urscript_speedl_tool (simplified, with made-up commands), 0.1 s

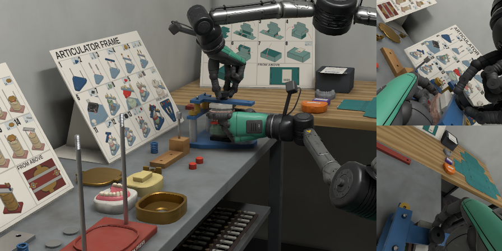R 86 343 1545, 0 100 0, 68 0 74, 22, tips 15 28 124, 24 65 125, 6 65 125, -10 43 56, -22 42 51. L 84 393 1537, -49 1 87, 87 0 49, 43, tips 13 -8 124, 14 -86 125, 6 -45 63, -10 -43 56, -22 -42 51. Base. Camera 479, 0 27 96, 100 1 0

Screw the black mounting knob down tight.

right: speedl(in_tool([-0.002, -0.001, -0.003, -0.01, -0.01, 0.05]), a=5)
right: rq_move(238)
right: set_thumb([0.000, 0.000, 0.000])
right: set_index([0.000, 0.000, 0.000])
right: set_middle([0.000, 0.000, 0.000])
right: set_ring([0.000, 0.000, 0.000])
right: set_little([0.000, 0.000, 0.000])
left: speedl(in_tool([0.000, 0.000, 0.000, 0.00, 0.00, 0.00]), a=5)
left: rq_move(181)
left: set_thumb([0.000, 0.000, 0.000])
left: set_index([0.000, 0.000, 0.000])
left: set_middle([0.000, 0.000, 0.000])
left: set_ring([0.000, 0.000, 0.000])
left: set_little([0.000, 0.000, 0.000])
set_base([0.000, 0.000, 0.00])
